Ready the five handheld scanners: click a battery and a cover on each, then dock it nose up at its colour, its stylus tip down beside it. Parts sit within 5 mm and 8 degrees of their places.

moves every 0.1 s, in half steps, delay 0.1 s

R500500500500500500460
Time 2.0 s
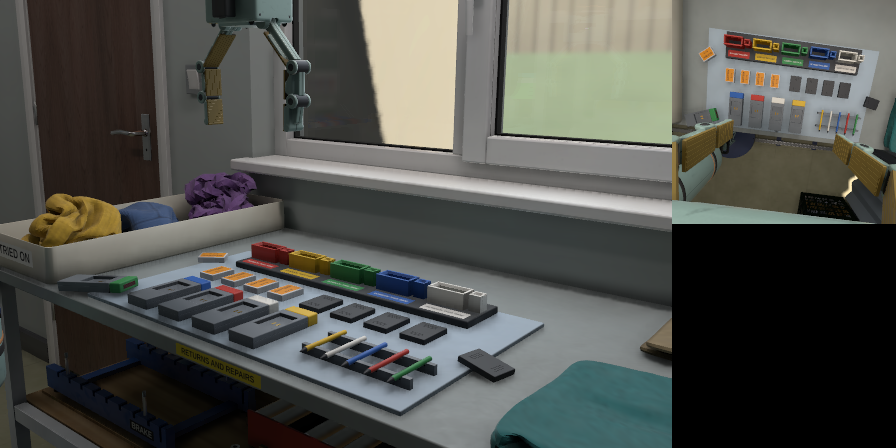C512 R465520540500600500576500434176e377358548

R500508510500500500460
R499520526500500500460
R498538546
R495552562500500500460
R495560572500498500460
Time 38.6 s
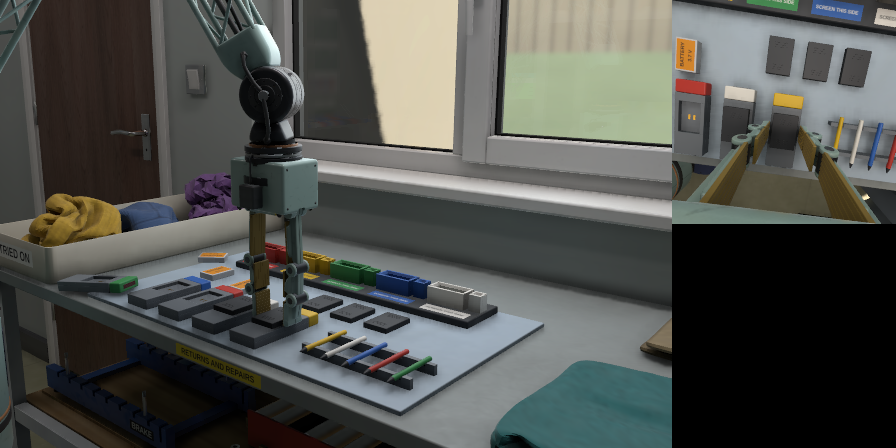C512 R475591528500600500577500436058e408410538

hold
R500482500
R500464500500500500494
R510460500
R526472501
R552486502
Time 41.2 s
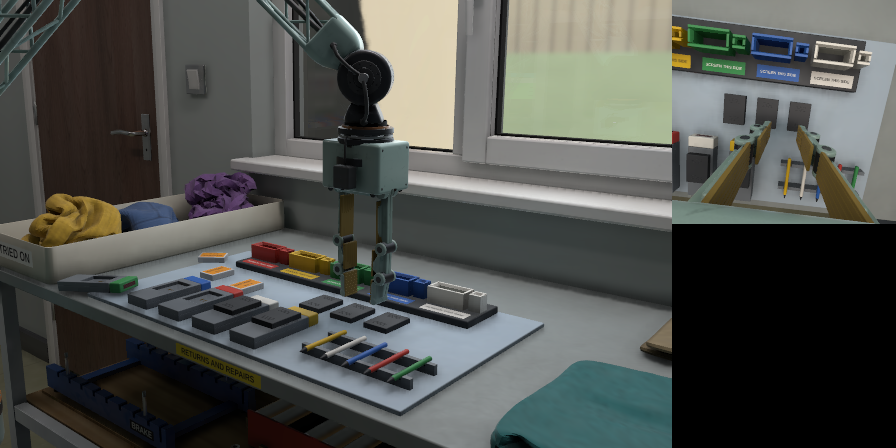C512 R507585539500600500575500434052e415425551

B500560501
B499563500
B499564500
B500564500
B500562500
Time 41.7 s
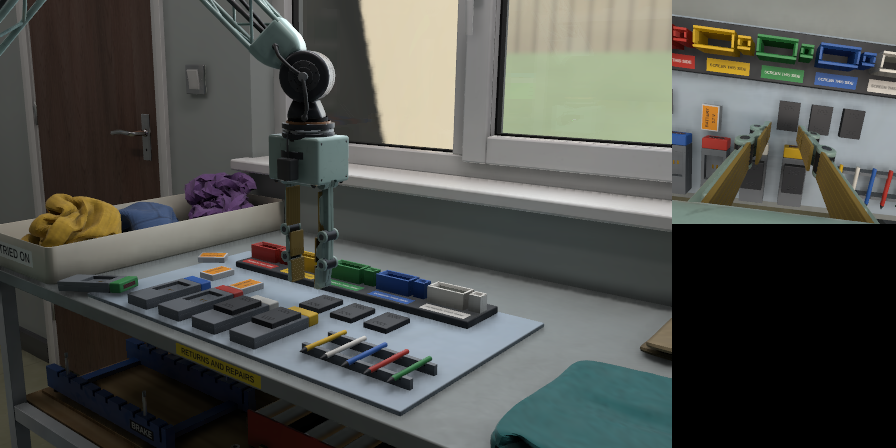C512 R480585563500600500575500434052e389425573

B499558501
B499553501
B500546500
B500538500
B500528500
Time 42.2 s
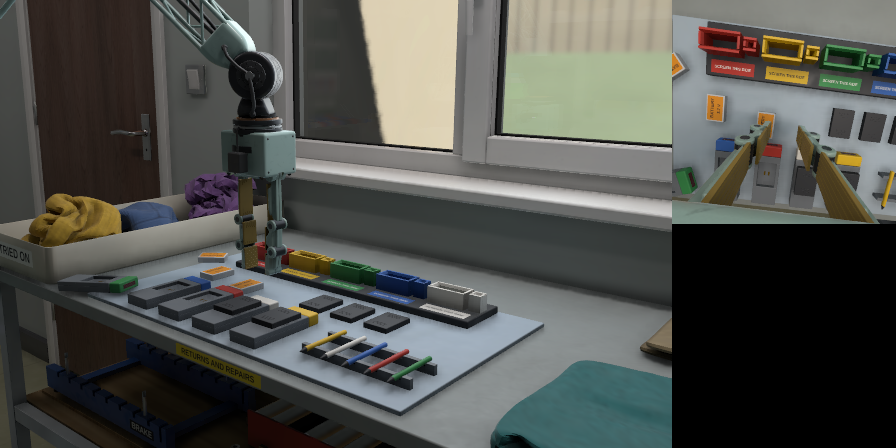C512 R461585579500600500575499434052e369425591

B500518500
B500508500
hold
hold
hold
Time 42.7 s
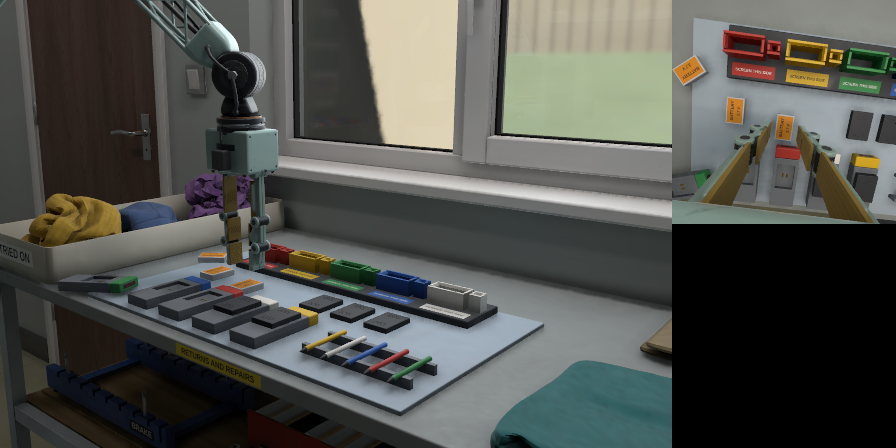C512 R456585583500600500575500434052e365425594

hold
hold
R498514498
R496526496
R498532498
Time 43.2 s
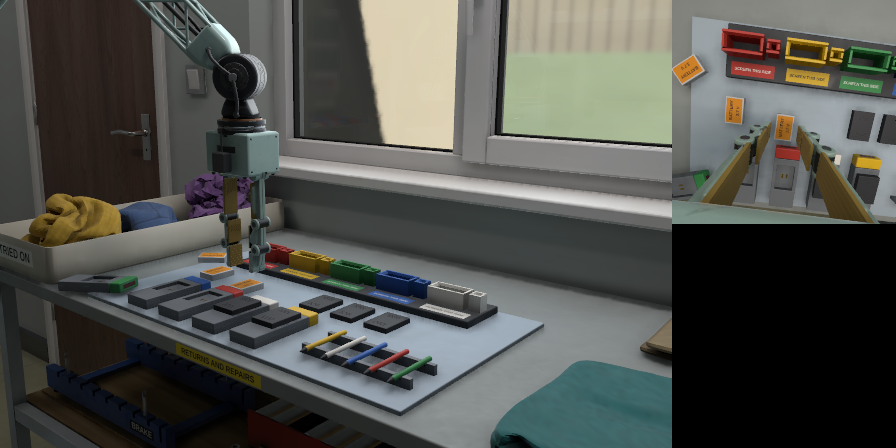C512 R455587583500600500575500434052e366426593

R498524500
R500514500
hold
hold
hold
hold
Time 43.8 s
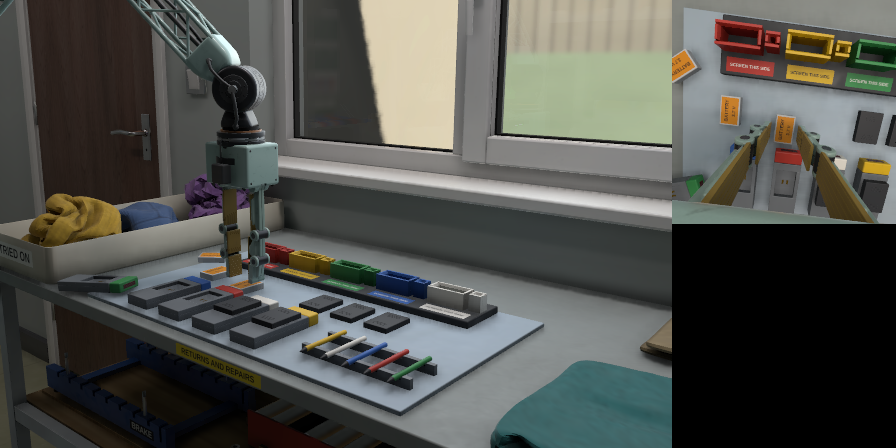C512 R455591583500600500575500434052e368428593

R500510500
R502518500
R502520500
R500514500
hold
hold
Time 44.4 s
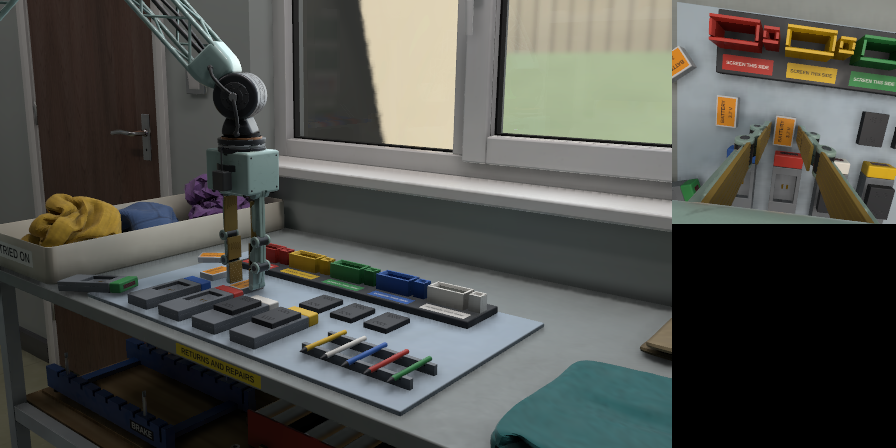C512 R455595583500600500575500434052e370430593

hold
R500500500500500500474
hold
hold
hold
hold
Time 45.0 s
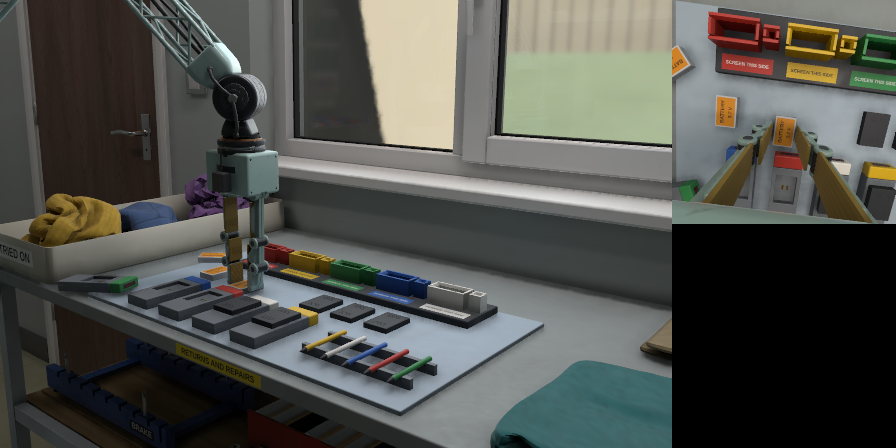C512 R455595583500600500575500434039e369430593

hold
hold
hold
R500482500
R498464498
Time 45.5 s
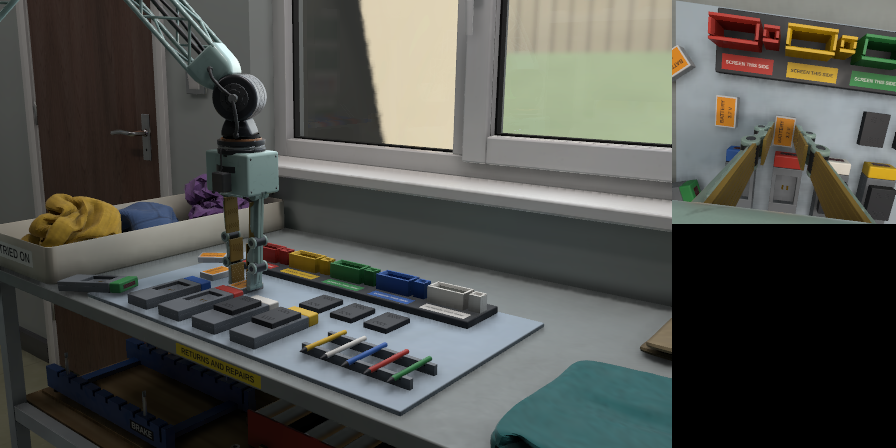C512 R455592583500600500575500434038e369429593

R482458495
R462468489
R435478482
R415482475
R403488472
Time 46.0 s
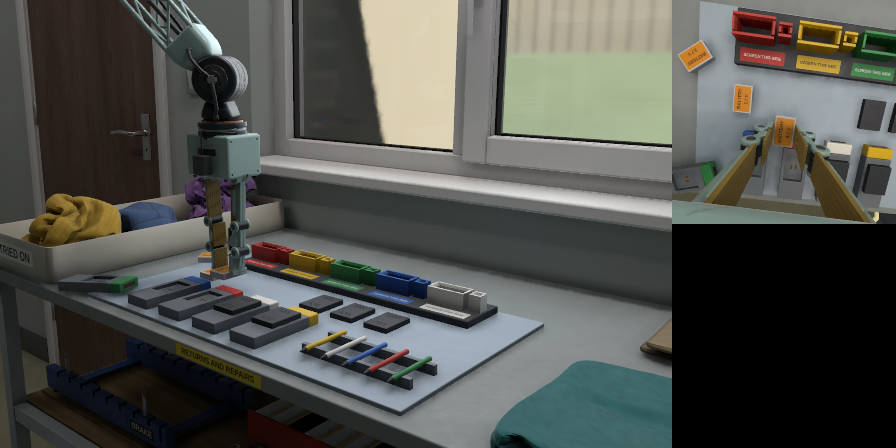C512 R440585579502600500575499434038e358419592

R403492472
R415500475
R431508479500498506500
R457516488
R478518493
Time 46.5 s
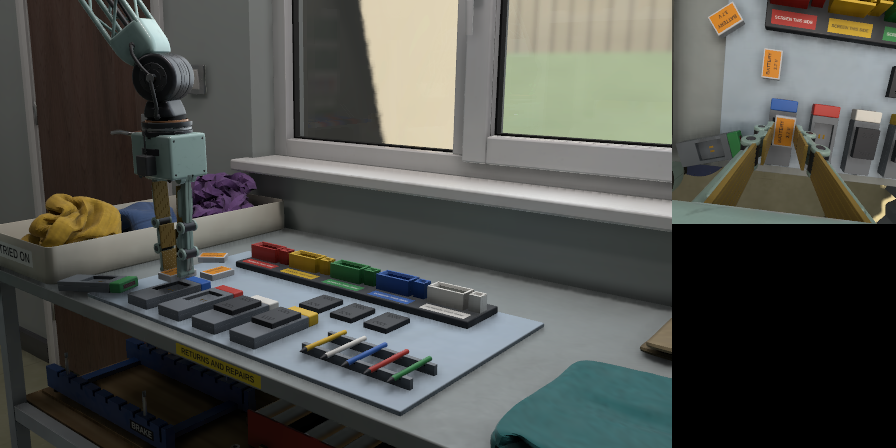C512 R423586574501600501576500435038e347411588

R492514498
hold
hold
hold
R502504498
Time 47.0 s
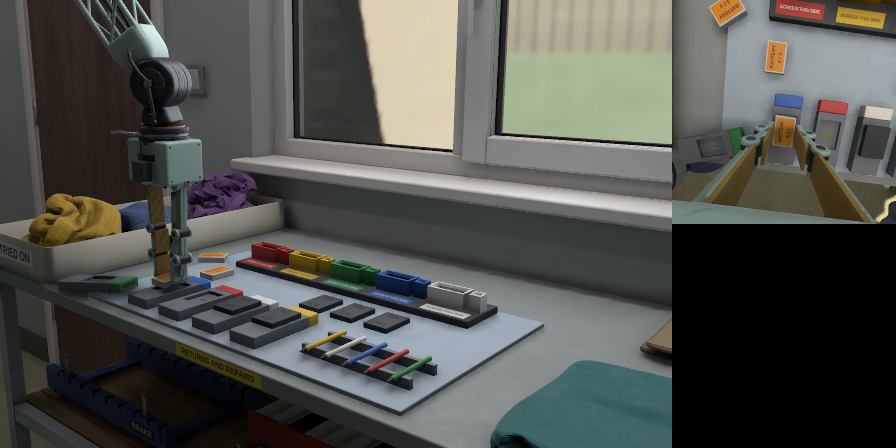C512 R422588573500600500576501435038e348412588

R502508498
R500510500
R500510500498500498500
R500516500
R500524500
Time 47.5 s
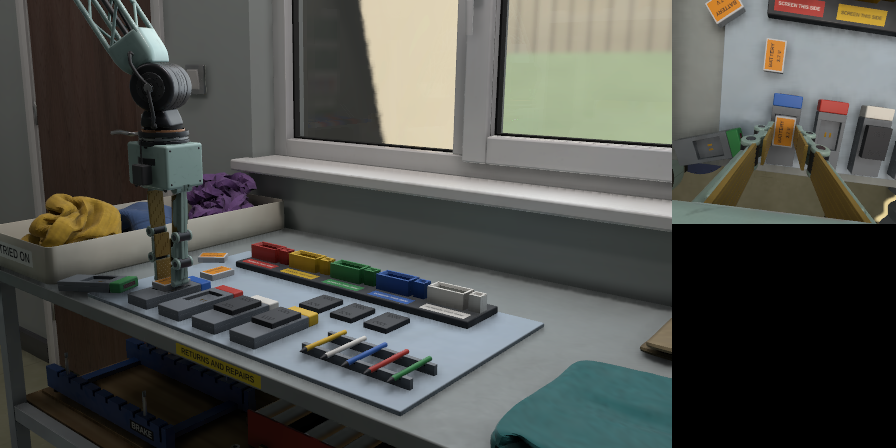C512 R422590573501600500576499435038e350413588

R500530500
R500536500
R500530500
hold
hold
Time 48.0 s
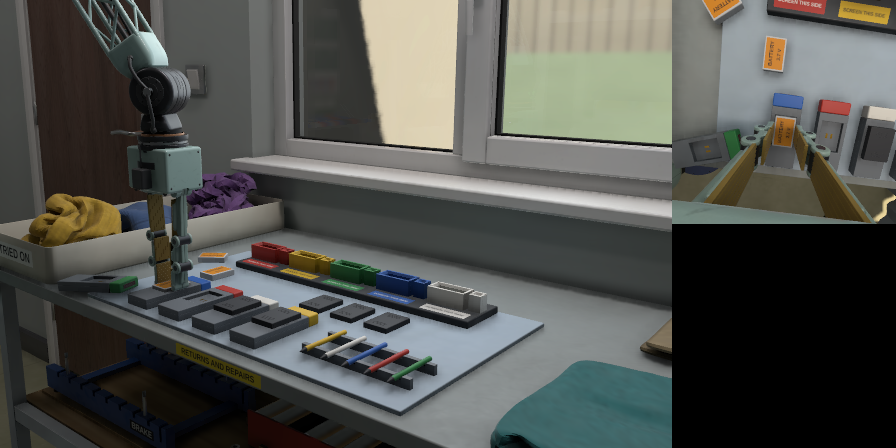C512 R422591573501600500576499435038e351414587

R500516500
R500504500
R500496500
R500492500
R500490500
hold
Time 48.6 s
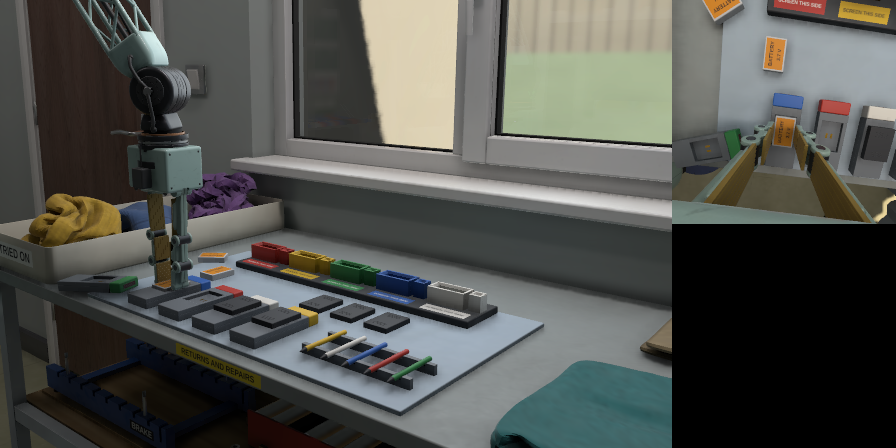C512 R422591573500600500576499435038e350413588

hold
hold
R500504500
R500510500500500500511
R500510500
hold
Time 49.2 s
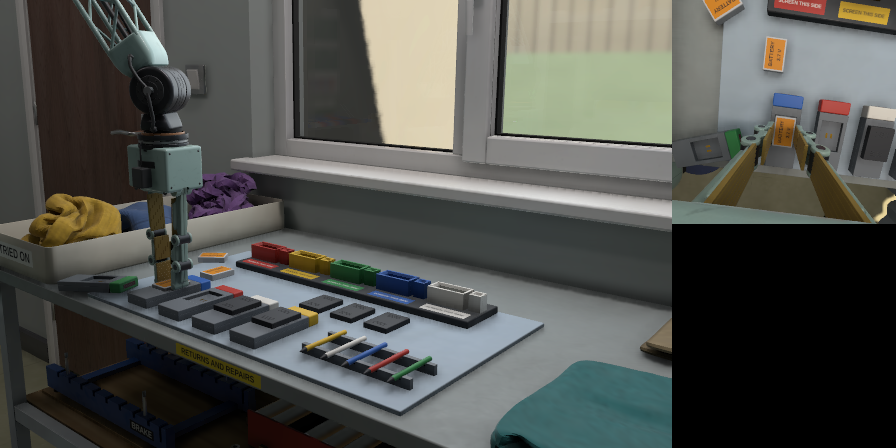C512 R422592573500600500576499435042e350414587

hold
hold
hold
R506486500
R514470495500500500510
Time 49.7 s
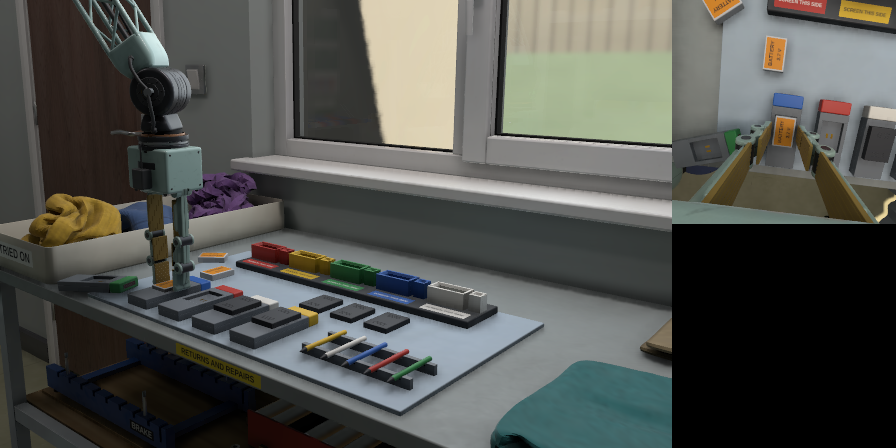C512 R423590573500600500576500435050e350413588

R540468488
R567482479
R591494472
R601498468
R607502468
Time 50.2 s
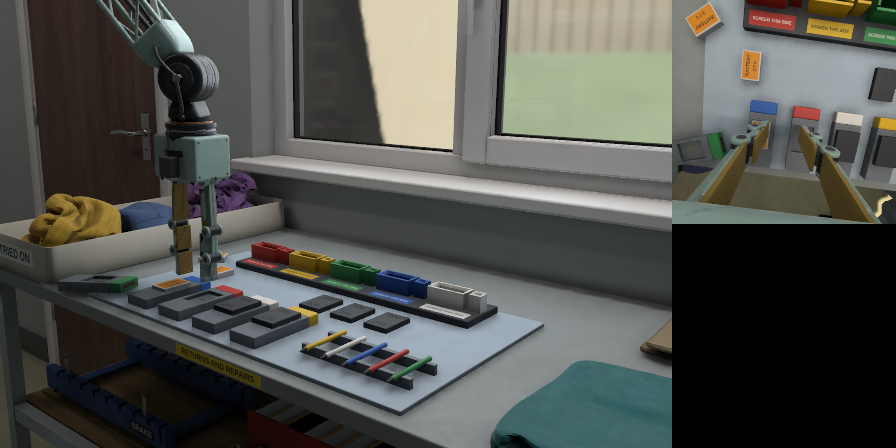C512 R440586567499600500576501435060e357420585

R609504468
R609504468
R609504468
R607504468
R607504468
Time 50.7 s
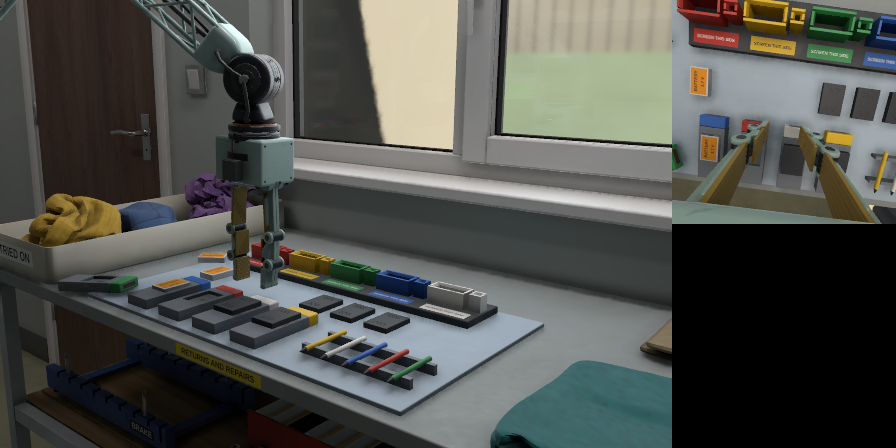C512 R469586559498600500576502435060e374437580

R607504468
R609506468
R605508468
R599510470
R585512475
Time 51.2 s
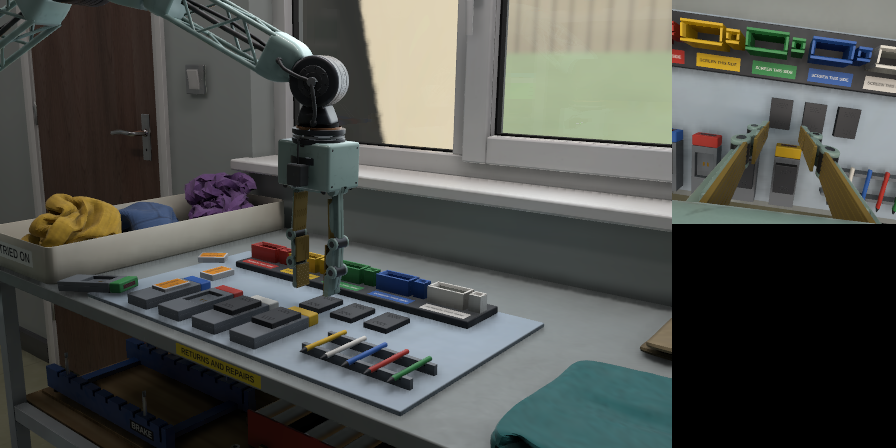C512 R496587550498600500576502435060e390460575

R569516479
R546522486
R528522491
R512516496
R504506500
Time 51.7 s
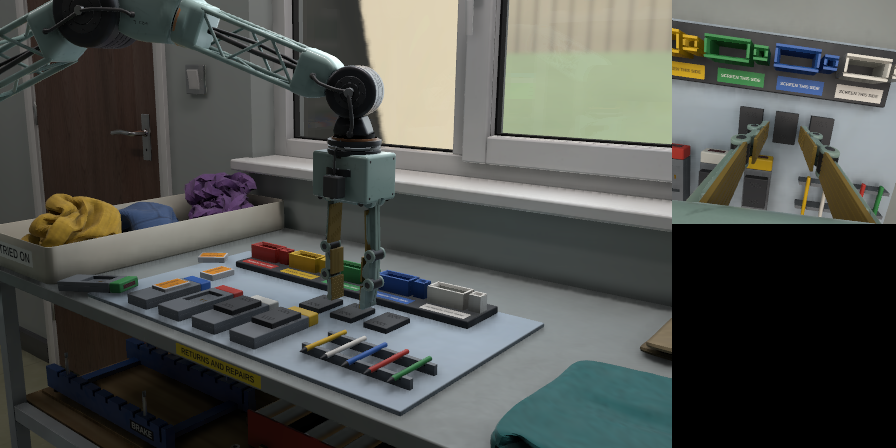C512 R507592547499600500576501435060e397474573

hold
hold
R502510500
R504520502500498500500
R502524502
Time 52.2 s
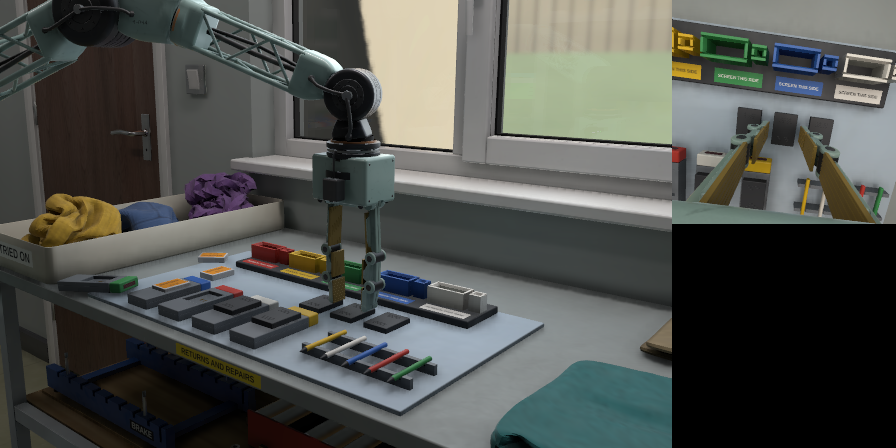C512 R507593547500600500576500435060e397474573

R502516500
R500506498
hold
R500500500
R500500500500500500474
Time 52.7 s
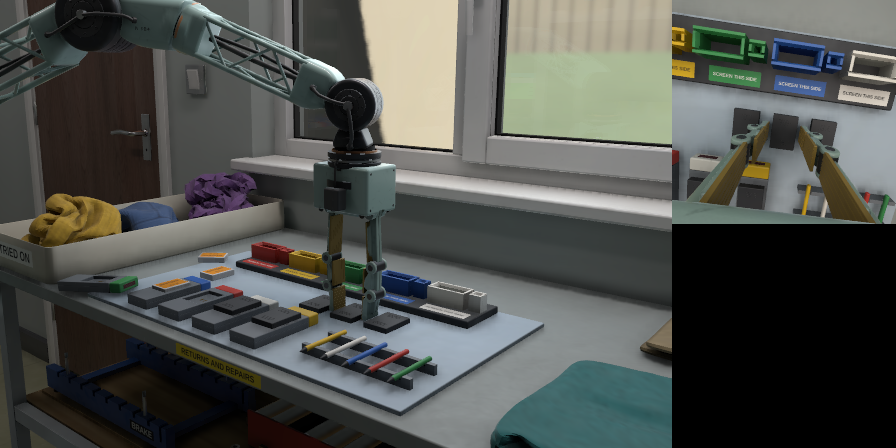C512 R507596547500600500576500436060e398475573

hold
R500500500
hold
hold
hold
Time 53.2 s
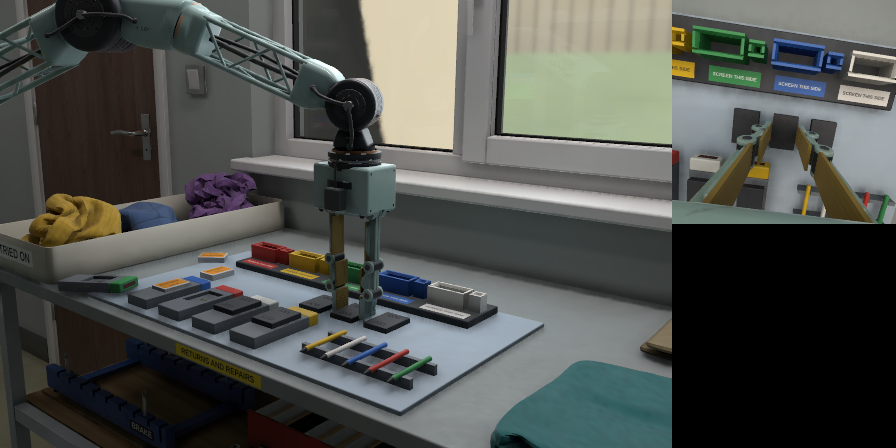C512 R507596547500600500576500436046e398475573

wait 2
R494478502
R486458505
R460450512
R437464518
R417472525
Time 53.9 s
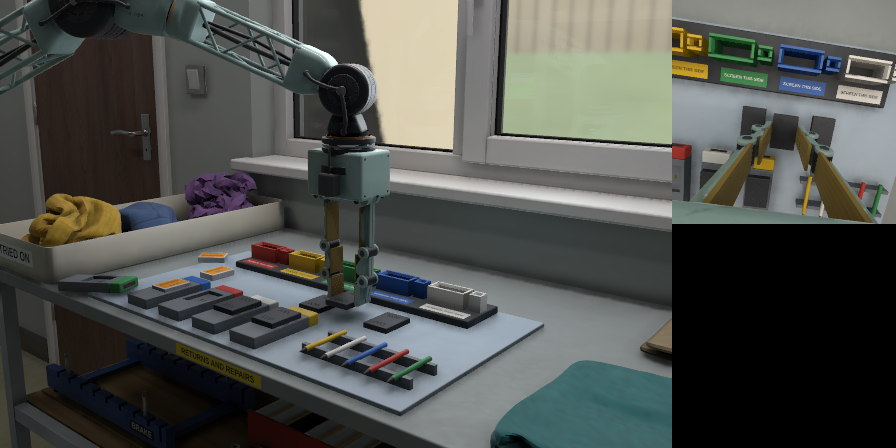C512 R502589549501600500576499436046e391462575

R407478528
R399488530
R397492532
R395494532
R395496532
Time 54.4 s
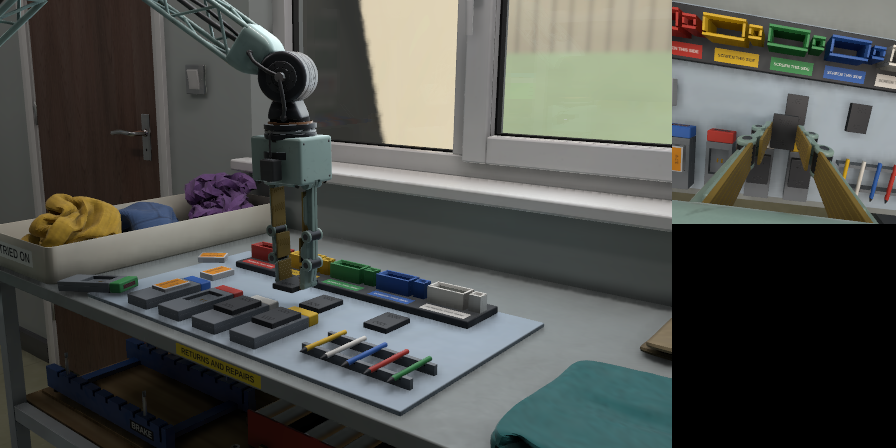C512 R473584558502600499576498436046e374437580

R395498530502502506500
R397496532
R397496532
R397498532
R395500532
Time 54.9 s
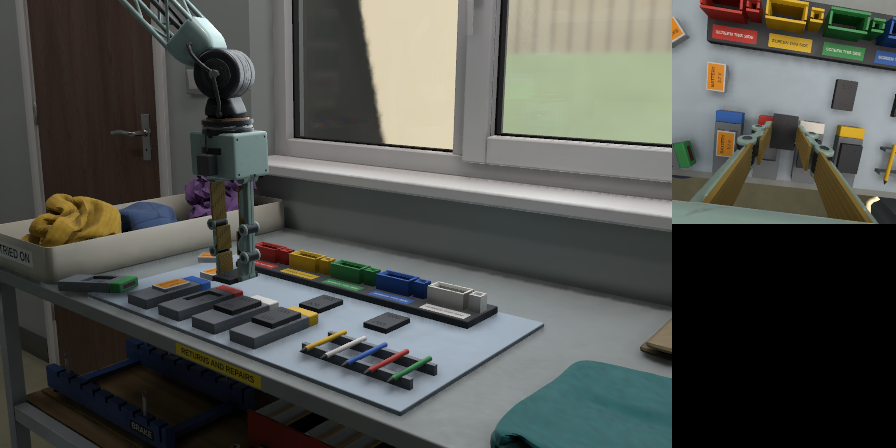C512 R445584566502600499576498435046e358420585

R397500532
R407504528
R423510523
R449518516
R474520509
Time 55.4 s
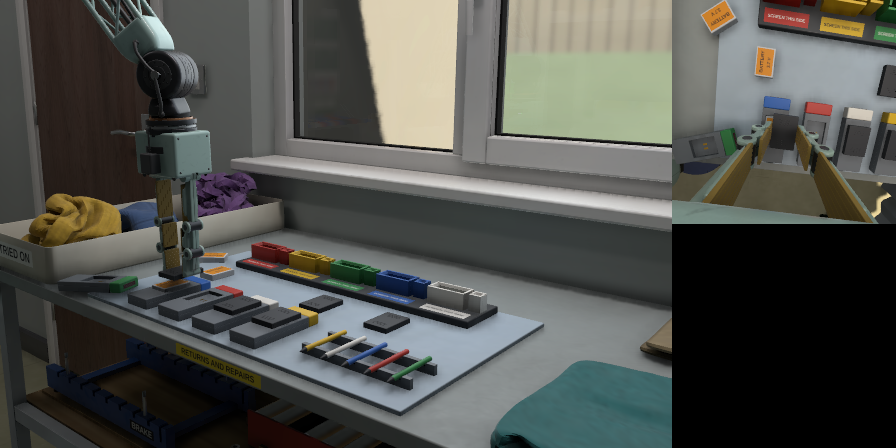C512 R424585572502600500576498435046e347411588

R492516502
hold
hold
hold
R500500500
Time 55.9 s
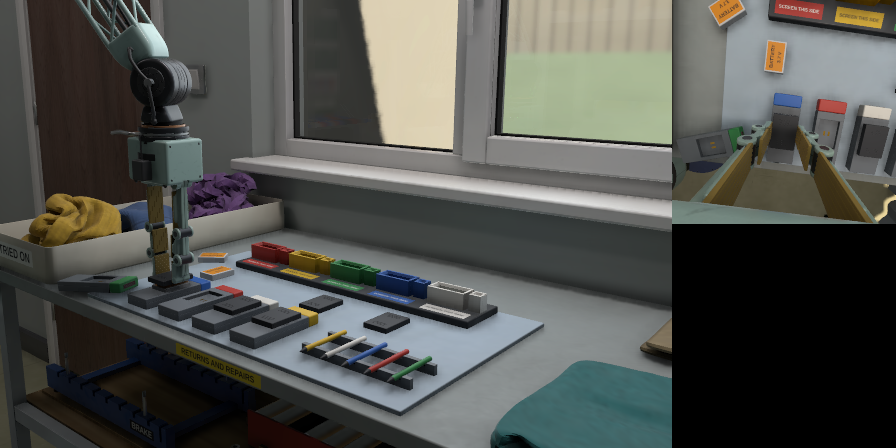C512 R422588573500600500576500435046e348412588

hold
R500504500502500498500
R500510502504498496500
R500514502506498494500
R502512500
R502514500
R500518500
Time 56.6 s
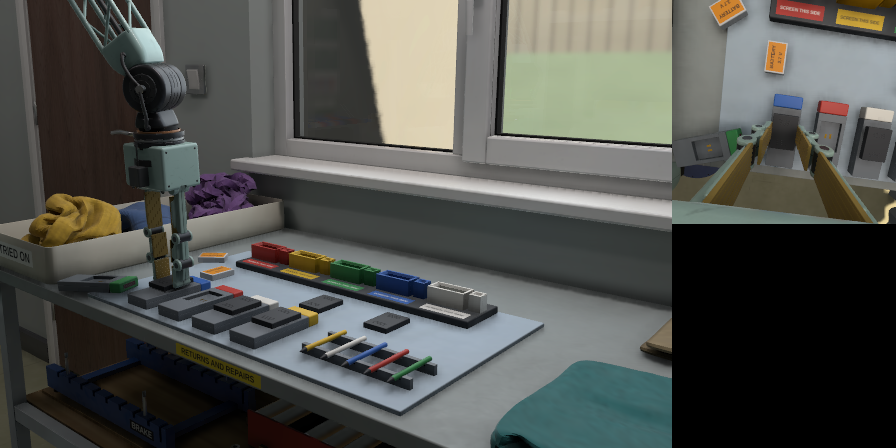C512 R422590573503600503576500436046e349413586

R500524500
R500532500
R500536502
hold
hold
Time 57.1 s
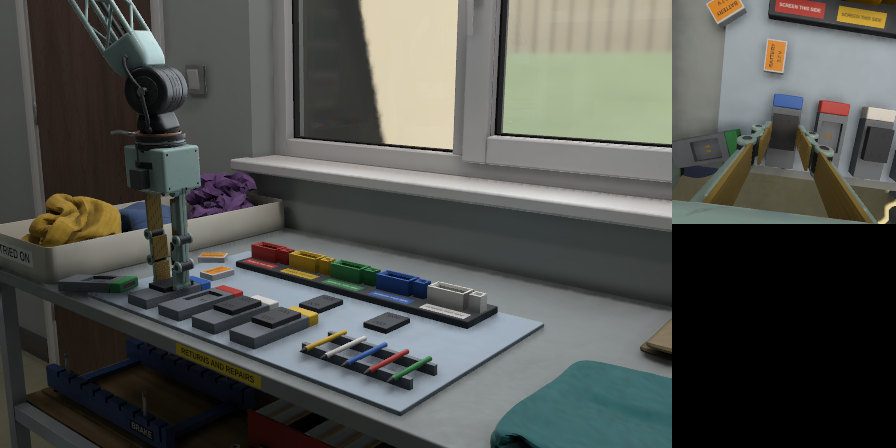C512 R422591573503600503576500435046e349413586

R500534500
hold
hold
R500518500
R500504500
R500496500
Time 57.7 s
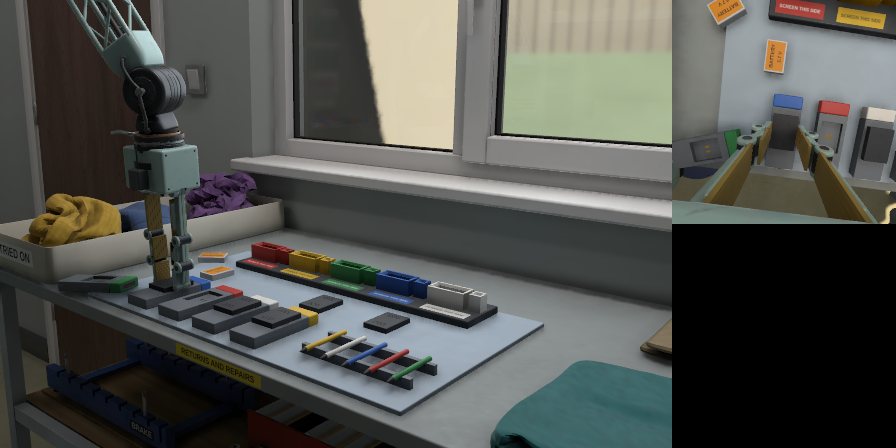C512 R422591573503600503576500435046e349413586

R502490500
hold
hold
R500498500
hold
hold
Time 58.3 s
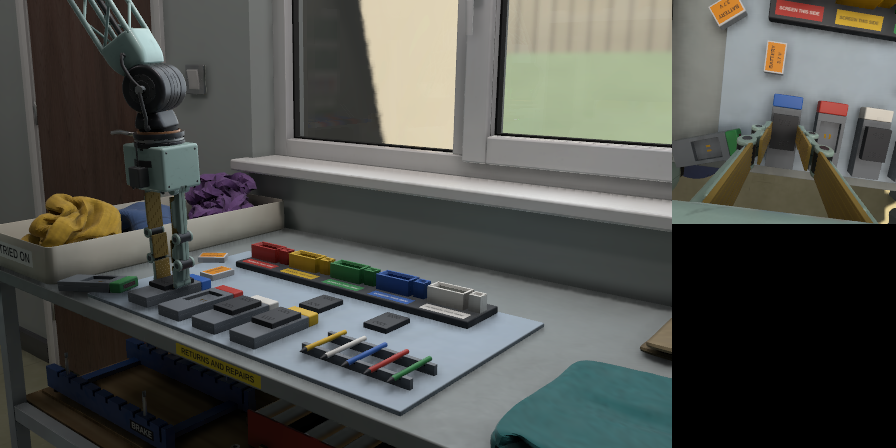C512 R422590573503600503576500436046e348412586

R498484504500492500500
R492472508500482500500
R483474517500464500500
R475488525500450500500
R471504529500446502500
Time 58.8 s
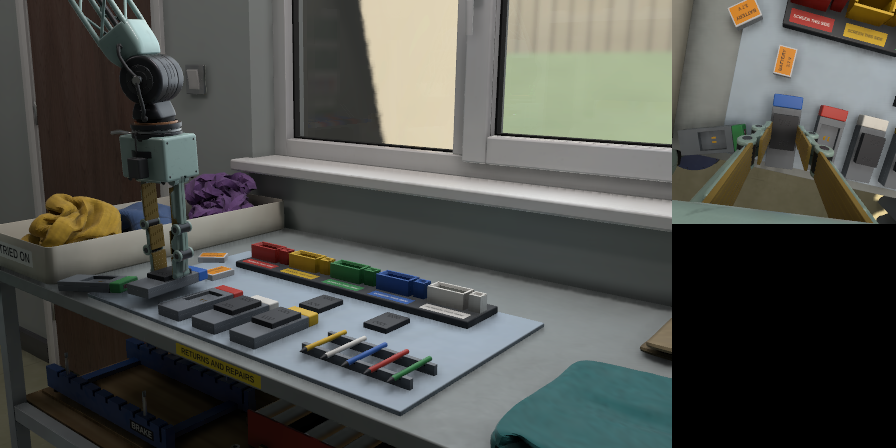C512 R420586576503600503588499452046e344409588

R475512525500452502500
R485522515500466502500
R492526506502482500500
R500518502502494500500
hold
